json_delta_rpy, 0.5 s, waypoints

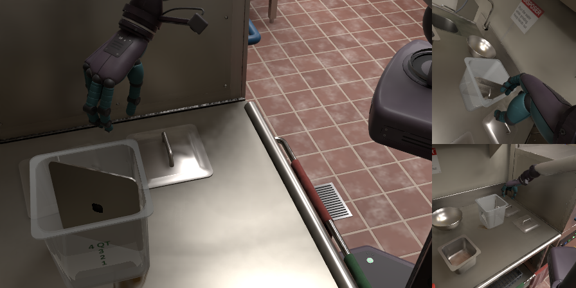R 506 420 232, 4 15 -99, 13 98 15, 44, tips 15 17 125, 23 76 126, 6 76 125, -10 40 66, -21 39 60. Camera 36 931 784, 36 -65 -68, -87 -48 0

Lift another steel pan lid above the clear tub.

{"arm": {"position": {"x": 4.7, "y": -159.8, "z": -66.2}, "rotation": {"roll": 6.5, "pitch": -0.3, "yaw": -36.2}, "thumb": {"thumb_x": 0.1, "thumb_y": -0.3, "thumb_z": -0.1}, "index": {"index_x": -0.2, "index_y": 0.2, "index_z": -0.6}, "middle": {"middle_x": 0.0, "middle_y": 0.2, "middle_z": 0.1}, "ring": {"ring_x": 0.0, "ring_y": -0.5, "ring_z": -0.3}, "little": {"little_x": 0.1, "little_y": 0.0, "little_z": 0.0}}}
